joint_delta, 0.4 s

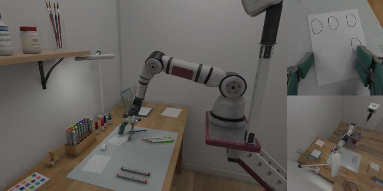R joints -1 71 -24 88 86 49 33, 821 -43 773, 26 42 -87, 91 -41 7, 76. Torso joints 476. Camera 361 958 1384, 30 -91 -29, -95 -31 0

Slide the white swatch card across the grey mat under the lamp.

R478410476597487512490533 T501
